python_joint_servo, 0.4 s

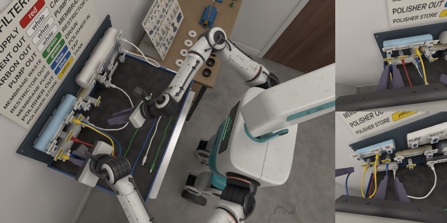R joints 118 3 -101 89 69 -63 -70, 574 121 194, 72 25 -65, -5 -91 -41, 24. L joints 133 54 -119 99 84 -61 -134, 623 309 231, 70 0 -71, 0 -100 0, 12. Torso joints 393. Base. Camera 343 349 1030, 5 -38 -92, -93 -36 10
right.servo_j([2.051, 0.050, -1.771, 1.556, 1.213, -1.105, -1.213])
right.gripper.move(0.024)
left.servo_j([2.324, 0.945, -2.070, 1.720, 1.470, -1.065, -2.336])
left.gripper.move(0.012)
torso.move(0.393)
base.move(0.000, 0.000, 0.000)

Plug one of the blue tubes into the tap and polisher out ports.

right.servo_j([2.092, 0.012, -1.847, 1.687, 1.284, -1.365, -0.973])
right.gripper.move(0.027)
left.servo_j([2.269, 0.897, -2.059, 1.631, 1.469, -1.023, -2.363])
left.gripper.move(0.000)
